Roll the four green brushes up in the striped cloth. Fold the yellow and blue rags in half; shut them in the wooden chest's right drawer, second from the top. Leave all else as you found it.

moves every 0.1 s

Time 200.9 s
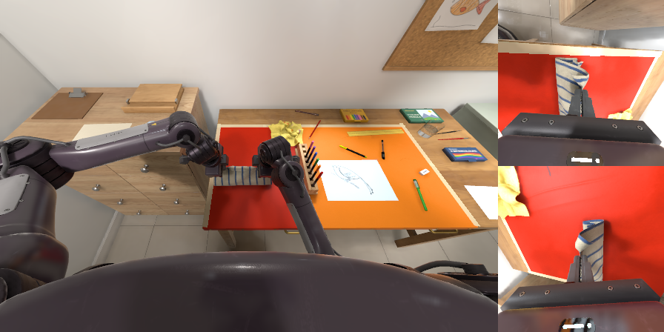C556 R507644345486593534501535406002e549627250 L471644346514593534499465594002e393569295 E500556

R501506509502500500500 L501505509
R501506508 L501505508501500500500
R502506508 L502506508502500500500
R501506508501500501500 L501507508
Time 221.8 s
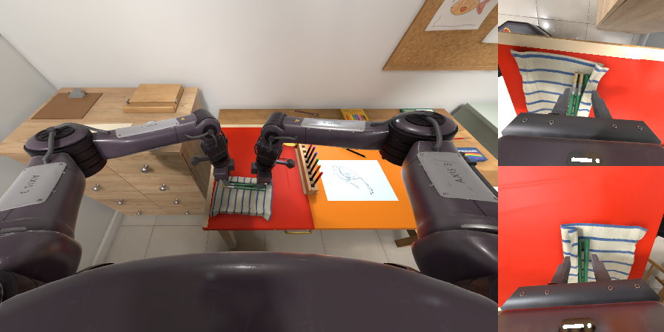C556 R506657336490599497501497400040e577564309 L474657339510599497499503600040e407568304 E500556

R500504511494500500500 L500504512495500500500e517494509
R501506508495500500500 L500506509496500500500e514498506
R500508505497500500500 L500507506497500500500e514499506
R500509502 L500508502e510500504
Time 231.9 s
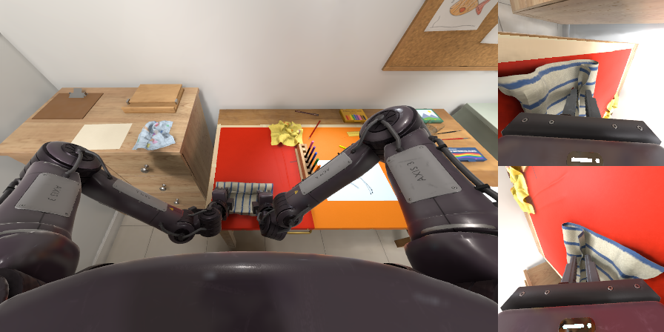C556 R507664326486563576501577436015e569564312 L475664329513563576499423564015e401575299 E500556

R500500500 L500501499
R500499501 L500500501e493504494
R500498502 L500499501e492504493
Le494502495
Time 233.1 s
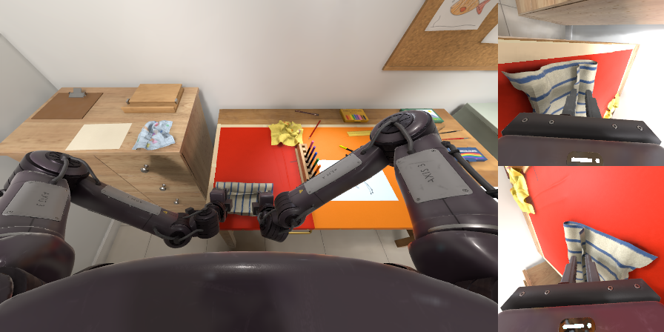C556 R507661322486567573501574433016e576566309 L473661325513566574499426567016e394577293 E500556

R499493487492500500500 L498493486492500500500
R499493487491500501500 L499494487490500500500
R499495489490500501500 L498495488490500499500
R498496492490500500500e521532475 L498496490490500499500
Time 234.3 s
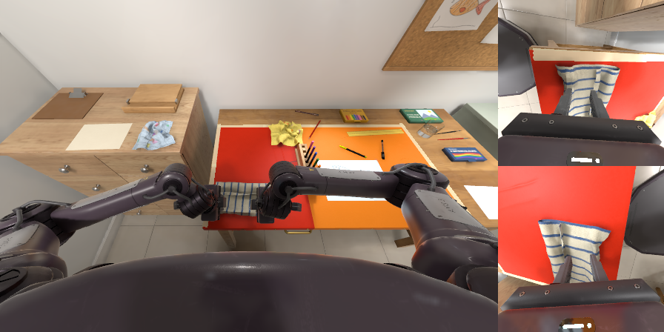C556 R505656310486594531501531405034e589587296 L470656312514594532499468595034e387593274 E500556

R500502490485500500500e497484511 L501502491485500500500e508489522
R500502491486500500500e497485509 L501502491486500500500e507489519
R500502492488500500500e497486508 L501501492488500500500e506489516
R500502493491500500500e498488507 L500501494490501500500e505490513
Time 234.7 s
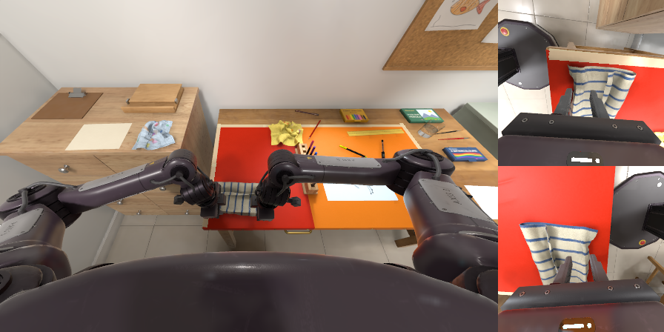C556 R505657306486598511500511401034e587580300 L470657308514598511498489599034e390588282 E500556

R501501495493500500500e498490505 L500501495493501500500e504492509
R501500497496499500500e499494503 L501500496496500500500e503495506
hold
R500500499499500500500
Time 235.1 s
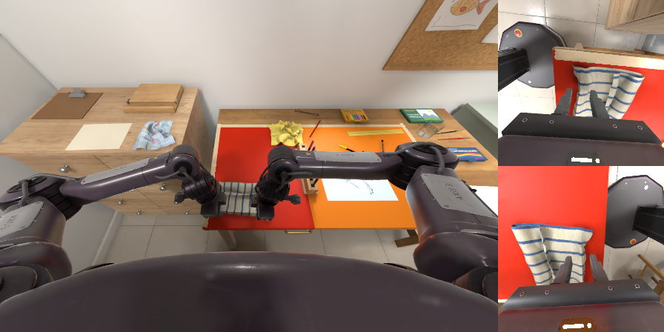C556 R505658305486599504501504400034e587577301 L470658307514599504499496600034e390585284 E500556

L500499500500500500500
hold
hold
hold
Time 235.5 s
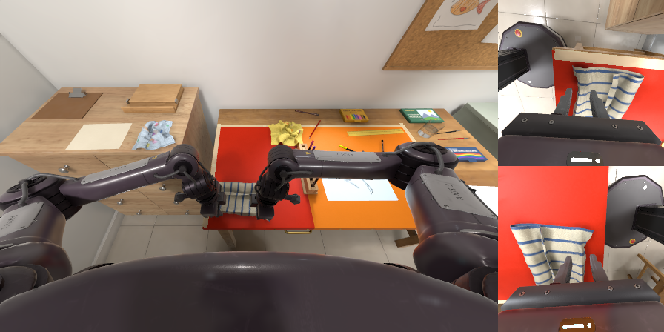C556 R505658305486599503501503400034e587577301 L470658307514599504499497600034e390585284 E500556

R501502499e500497501 L500502499
R501504499e499495502 L500505499e501497502
R500506500501500500500e498496502 L501507499e501495504
R500509500e498498502 L501509500e501497503
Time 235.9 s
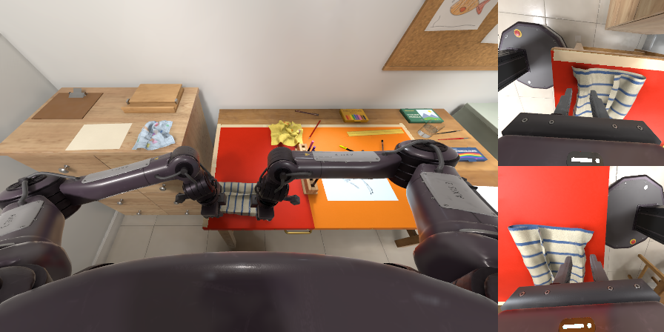C556 R505660305486599503501504400034e587576302 L470660307514599504499496600034e390584285 E500556

R501510499 L500510499e501499501
R500509499 L500510499e501498502
R500510500 L500509499e502497503
R500510500 L500509499e502499502
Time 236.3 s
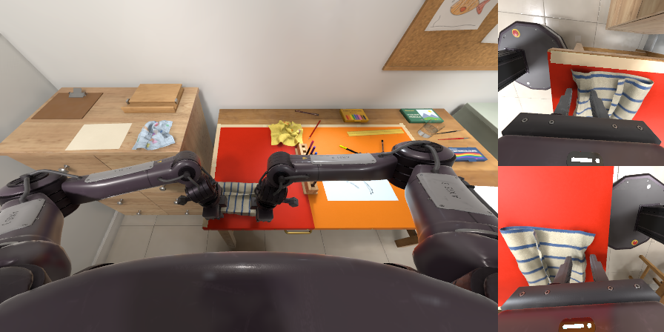C556 R505664305486599504501504400034e586577302 L470664307514599504499497600034e390583286 E500556

R501507500 L501507499e502501501
R500504499 L501505500
R500502499
hold
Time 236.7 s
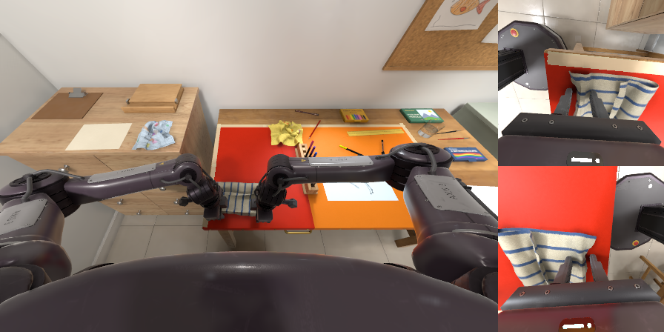C556 R505667306486599504501504400034e586578302 L470667307514599504499496600034e390584285 E500556

L500500498
hold
hold
R501499500500500500494 L500499500500500501494
hold
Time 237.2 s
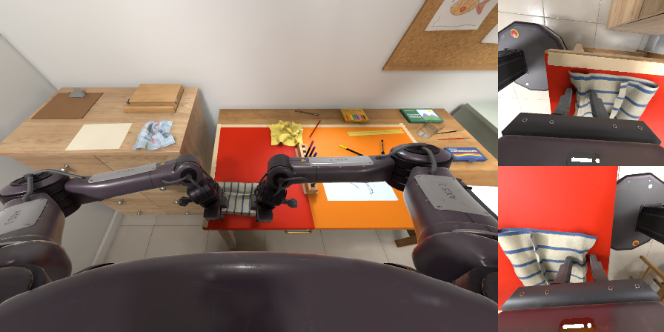C556 R505667306486599504501504400034e586578302 L470667307514599504499496600034e391584286 E500556

L501499501
R500500500
R500500501 L500500501
R500499501500500500494 L500500501500500500494
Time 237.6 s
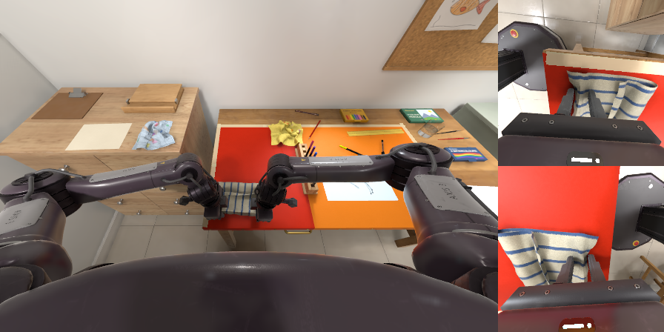C556 R505667306486599504501504400022e586578302 L470667308513599504499497600022e391584286 E500556

hold
R500500500500500500494 L500499500500500500494
R501500500
R501499500501500500494 L500500500500500500494
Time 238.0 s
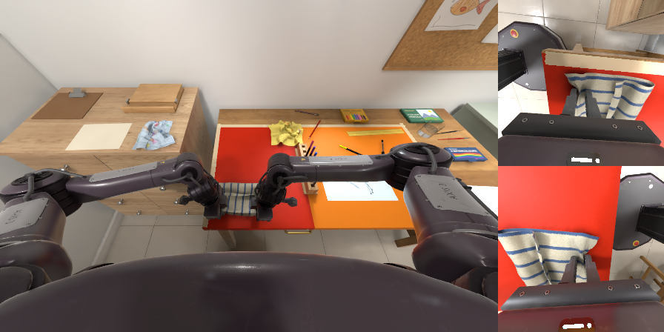C556 R505667307486599504501504400010e586578302 L470667308514599503499497600010e391584286 E500556

R500499499
R500500499500500500497 L501499499500500500497
hold
R500499499500500500497 L500500499501500500497
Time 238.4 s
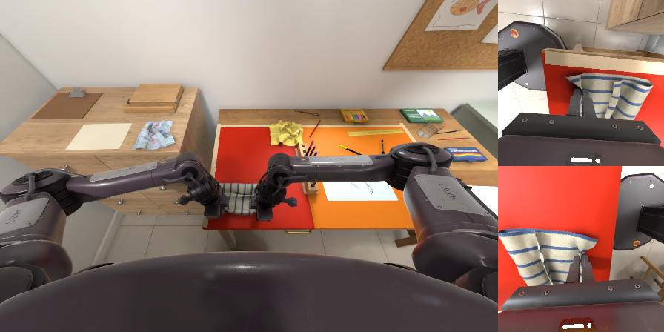C556 R505667307486599504501504400002e586578302 L470667309514599503499497600002e391584286 E500556

L500500499
L500499499500500500500
hold
hold
R501500499500500500504 L501500499500500500504
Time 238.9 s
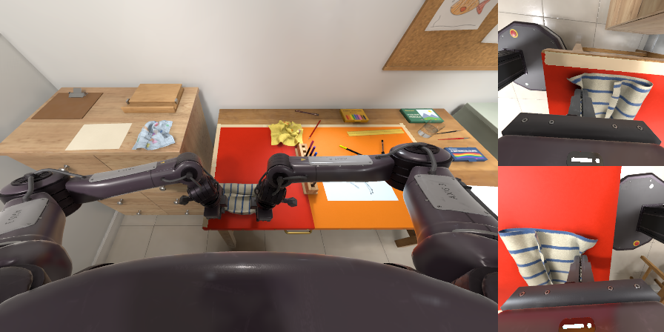C556 R505667307486599504501504400002e586578302 L470667308514599504499496600002e391584286 E500556

hold
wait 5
R500498500 L500498500
R500496500501500501500 L500496500501500499500
R500494501502500501500 L500494501502500499500
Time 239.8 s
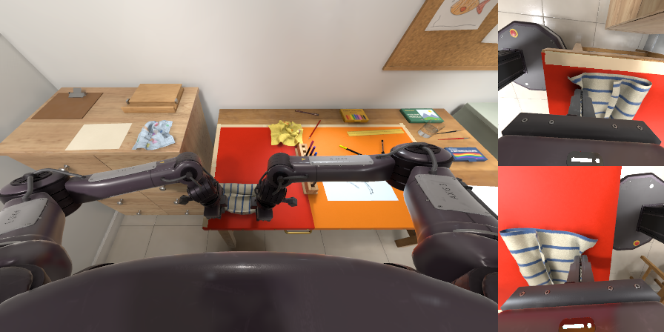C556 R505666307486599504501504400002e586578301 L470666309514599504499496600002e390583286 E500556

R500492501503500501500 L500492501503500499500
R500490502504500502500 L501489501504500498500
R500489503504500502500 L501488502504500498500
R501488503504500502500 L500488503505500498500
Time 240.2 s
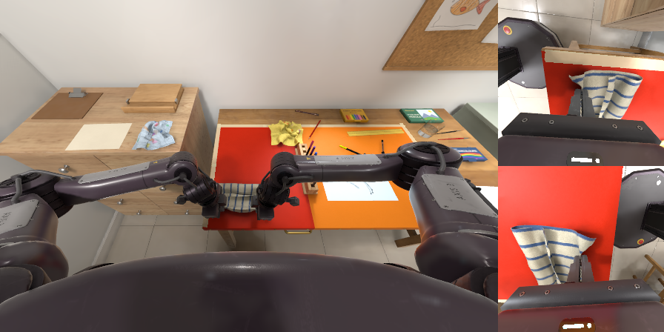C556 R505662308483598509501510400002e589576301 L470662310517598509499491600002e388582284 E500556

R501488504505500502500 L500488504505500498500
R500489505506500502500 L500489505505500498500
R500489505505500502500 L500489505505501498500
R500489506505499502500 L500489506505501498500
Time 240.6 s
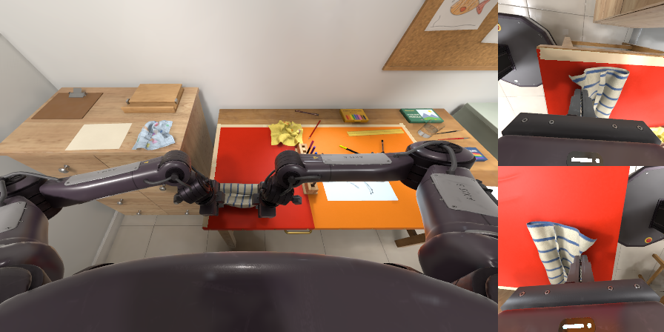C556 R505657310480597517500517402002e591575300 L470657312520597517499483599002e385580282 E500556

R501489506505499502500 L501489507505500499500
R501490507504500502500 L501490507504500499500
R501491507503500502500 L501491507504500499500
R501491508503500501500 L501491507503500499500
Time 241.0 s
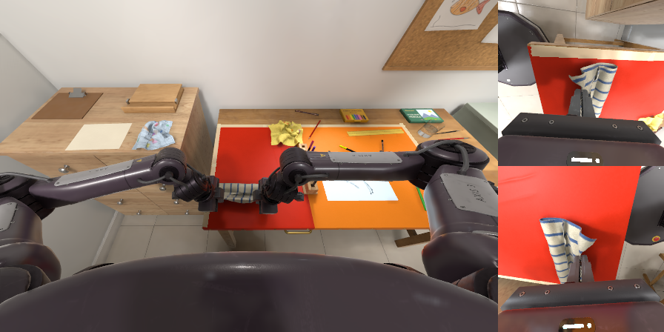C556 R505653314477595523501523403002e594573299 L470653316522595523499477597002e384578281 E500556

R501491508503500501500 L501491507503501499500
R501492508502499501500 L500492508502501499500
R501492508502499501500 L501492509501500498500
R501493509501500501500e502492501 L501493509
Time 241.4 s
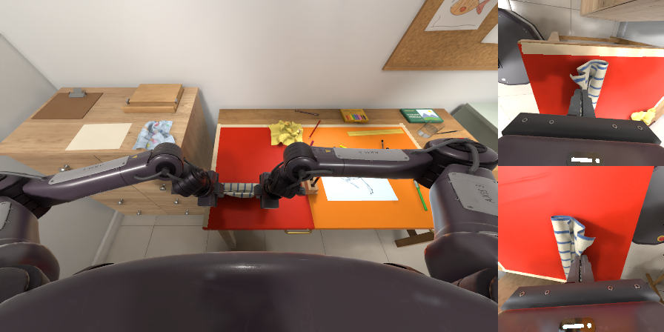C556 R506649318476594526501527404002e596571298 L470649319524594525499474597002e383577281 E500556

R501495509e501492502 L501495509
R501496510e501497501 L501496510
R501496510499500501500 L501496510500500499500
R501497510 L501496510499500499500
